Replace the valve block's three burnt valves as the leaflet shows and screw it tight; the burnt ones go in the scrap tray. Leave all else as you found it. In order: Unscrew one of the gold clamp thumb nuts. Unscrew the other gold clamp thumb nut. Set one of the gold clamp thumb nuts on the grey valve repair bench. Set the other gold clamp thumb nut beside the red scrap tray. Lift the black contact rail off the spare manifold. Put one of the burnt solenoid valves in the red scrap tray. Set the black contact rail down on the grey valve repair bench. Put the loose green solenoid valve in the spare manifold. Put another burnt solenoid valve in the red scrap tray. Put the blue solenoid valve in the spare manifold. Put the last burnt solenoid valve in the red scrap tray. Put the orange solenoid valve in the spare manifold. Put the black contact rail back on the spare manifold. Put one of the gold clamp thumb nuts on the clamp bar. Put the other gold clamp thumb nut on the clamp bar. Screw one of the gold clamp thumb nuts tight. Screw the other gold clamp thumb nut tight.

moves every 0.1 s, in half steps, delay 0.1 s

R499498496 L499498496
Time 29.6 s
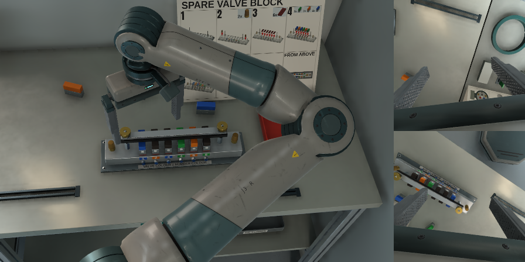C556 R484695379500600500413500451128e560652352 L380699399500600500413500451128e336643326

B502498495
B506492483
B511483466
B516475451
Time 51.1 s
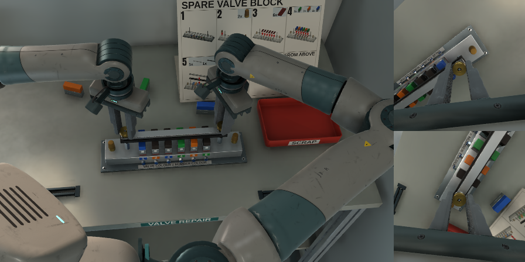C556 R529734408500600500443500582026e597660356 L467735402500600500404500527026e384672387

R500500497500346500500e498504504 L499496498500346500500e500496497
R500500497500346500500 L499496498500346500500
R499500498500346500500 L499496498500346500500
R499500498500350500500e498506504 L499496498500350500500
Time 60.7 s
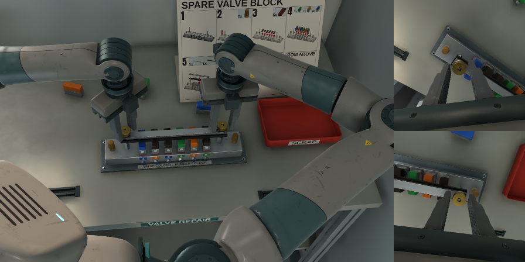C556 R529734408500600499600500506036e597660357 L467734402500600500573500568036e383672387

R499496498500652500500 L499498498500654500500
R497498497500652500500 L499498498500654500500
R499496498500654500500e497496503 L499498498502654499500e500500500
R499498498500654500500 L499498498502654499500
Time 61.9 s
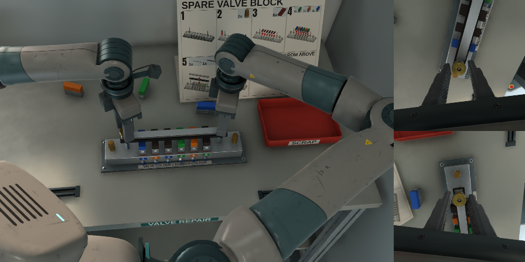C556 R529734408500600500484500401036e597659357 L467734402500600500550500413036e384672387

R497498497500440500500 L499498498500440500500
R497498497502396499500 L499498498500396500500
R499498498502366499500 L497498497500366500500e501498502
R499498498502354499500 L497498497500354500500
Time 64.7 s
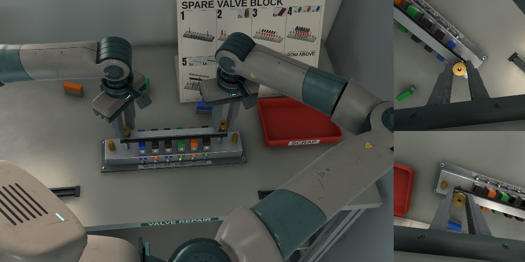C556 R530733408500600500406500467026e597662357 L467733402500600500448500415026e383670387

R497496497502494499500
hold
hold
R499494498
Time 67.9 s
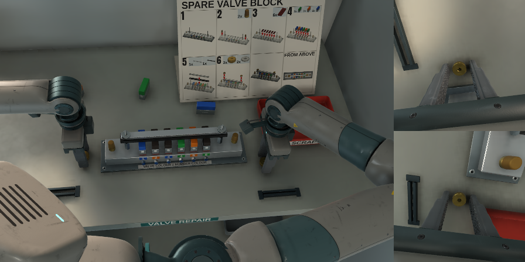C556 R561762398500600500489500599041e611674332 L437762398500600500489500599041e354688380

R499496498
R499486498 L499490498
R499470498 L499478498
R490438501e498482501 L500454497
R480404504e495474507 L503430497
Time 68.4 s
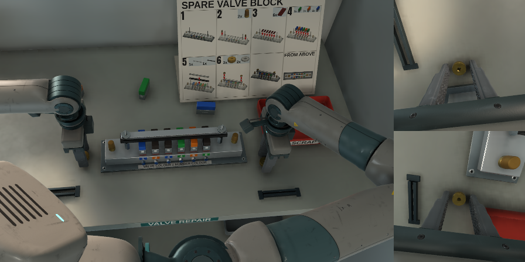C556 R561760398500600500489500599041e611674332 L437761399500600500489500599041e354688380

R449378514e487462532 L527410501
R416368524500500500500 L558402503
R383382539 L600398510
R361408547 L634400512
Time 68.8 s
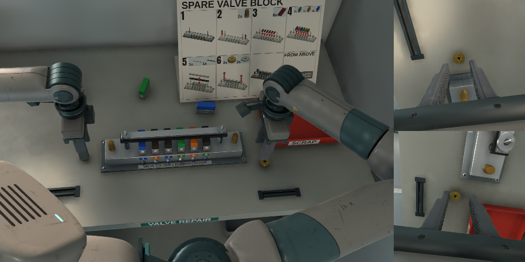C556 R555744400500600500490500599041e610669335 L441748399500600500489500599041e357680382

R367442542 L638414511
R389470534 L620434508
R427496520 L579466504
R458514509 L543496501
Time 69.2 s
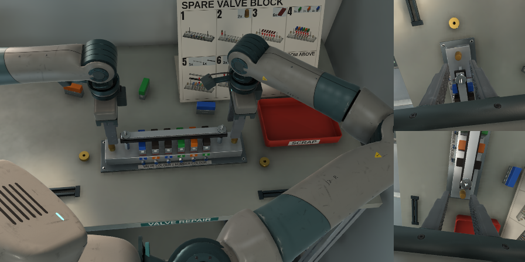C556 R535732407501600500490500599041e600662353 L462734401500600499489501599041e378672387

R481532503e490508516 L516524497e517512504
R492546499e496514508 L503544497
R497546500e497510505 L500546497
R497538497e498514504 L499538498
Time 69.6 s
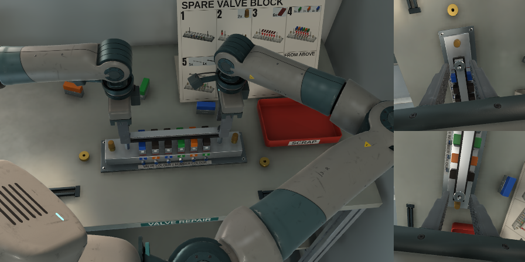C556 R529736408500600500490500599041e597663357 L467736402500600500489500599041e383672387

R499522498e500512503 L499522498
Re500504500
hold
hold
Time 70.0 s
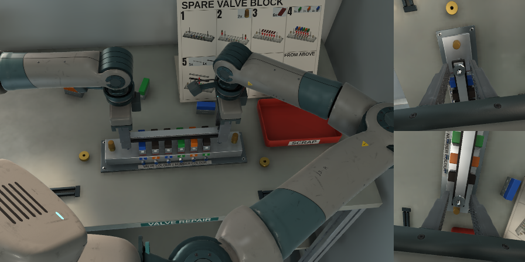C556 R529741408500600500489500599041e597664358 L467741402500600500489500599041e383675387

hold
hold
R499498498500500500476 L499498498500500500476
hold
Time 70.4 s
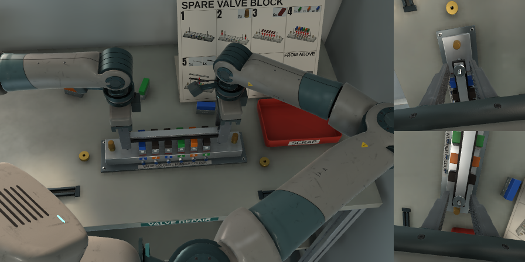C556 R529741408500600500489500599041e597664357 L467741402500600500489500599041e383676387

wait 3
L499498498500500500490
R497494497 L499494498
R497486497 L499486498
R497468497 L499468498
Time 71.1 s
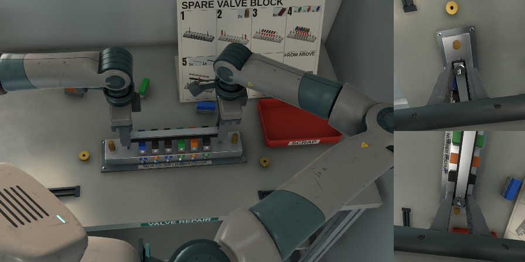C556 R529741408500600500490500599025e597664357 L467741402500600500489500599025e383676387

R497442497 L497442497
R499420496 L497420497
R498410494 L498410494
R499416490 L499416490
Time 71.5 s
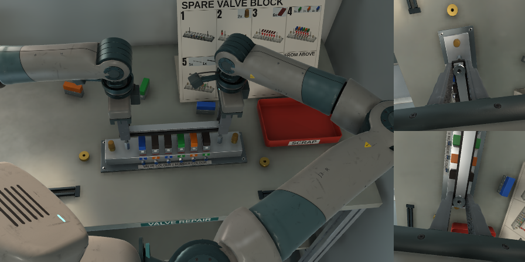C556 R529733408500600500490500599025e597662357 L467732402500600500489500599025e383672387

R500436482 L500438482500500500500
R503464469 L501466470
R502498453e515498477 L502500453
R503532442 L503532442
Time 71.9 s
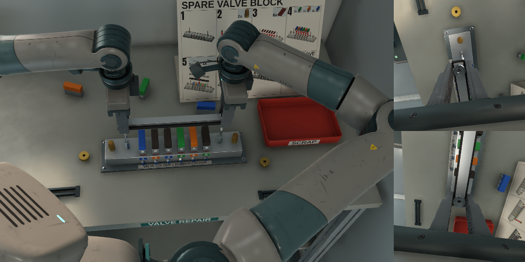C556 R530723405500600500490500599025e597658355 L468723399500600500489500599025e384666387

R505566435 L504568434e500542503
R504594431e527544470 L504594431e504554502
R506612430e524550469 L506612430
R506622430e522556471 L506620430
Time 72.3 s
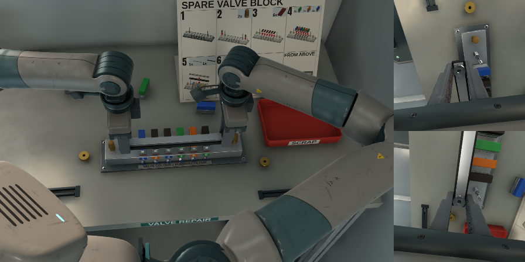C556 R531734396500600500490500599025e601661350 L468734389500600500489500599025e384670387

R507616434e518550474 L507616434
R505604441e513542481 L505604441
R503590451e508534488 L501590452
R501572465 L500572466
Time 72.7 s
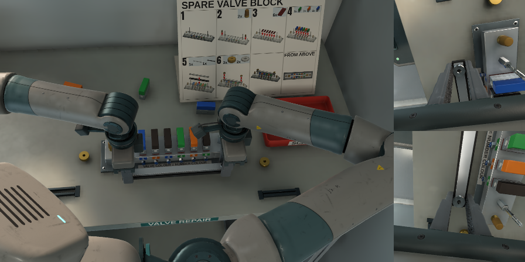C556 R532753386500600500490500599025e605669345 L470753379500600500489500599025e385683387

R499550480 L499550480
R499530490 L499532490
R499514496
hold
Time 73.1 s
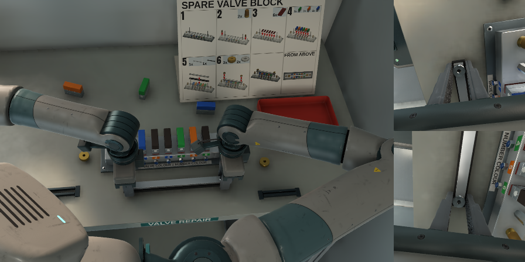C556 R532762382500600500490500599025e605673345 L470762376500600500489500599025e386689386

hold
hold
R499498498500500500540
R499498498500500500540
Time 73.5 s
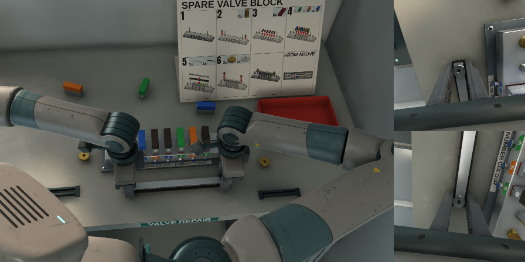C556 R532762382500600500490500599028e605673345 L470762376500600500489500599025e386690386

R497498497500500500526
hold
R497494497
R499480498
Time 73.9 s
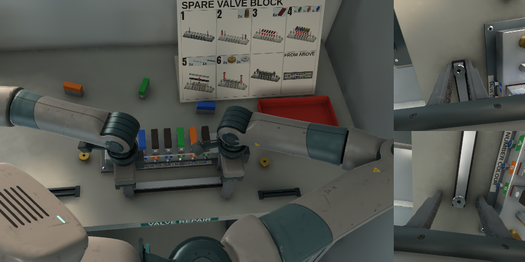C556 R532762382500600500490500599070e605673345 L470762376500600500489500599025e386690386

R499456498
R499420498
R497388500
R492366509e499454498
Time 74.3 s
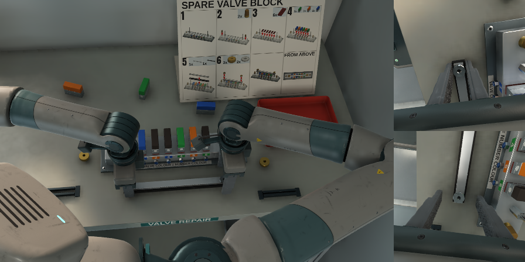C556 R532755382500600500490500599070e606672344 L470762376500600500489500599025e386690386

R484360524e486444517
R472370547e471442543
R460392571
R452428588
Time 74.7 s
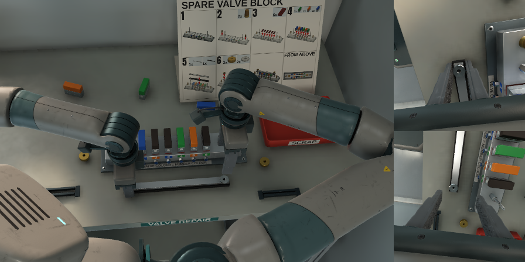C556 R530734387500600500490500599070e605664345 L470762376500600500489500599025e386690386

R448468597
R450510590
R460544573
R473570549e468520546
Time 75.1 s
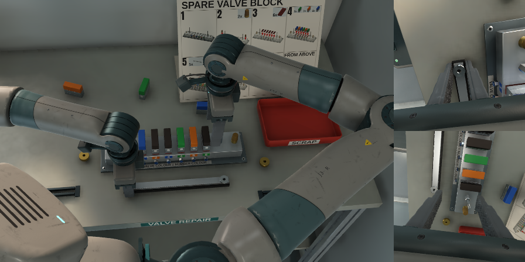C556 R522729402500600499490501599070e596659357 L470762376500600500489500599025e386690386

R485582529e481528530
R492580509e489528518
R496570501
R497550500
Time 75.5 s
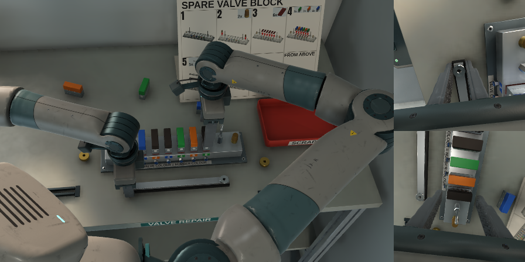C556 R519741407500600499490501599070e591662364 L470762376500600500489500599025e386690386

R499532498
hold
hold
hold
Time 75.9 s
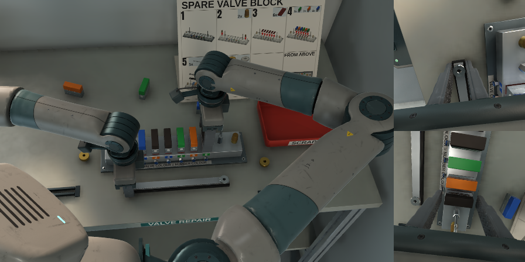C556 R519747407500600500490500599070e591665364 L470762376500600500489500599025e386690386

hold
R497498497500500500474
hold
hold
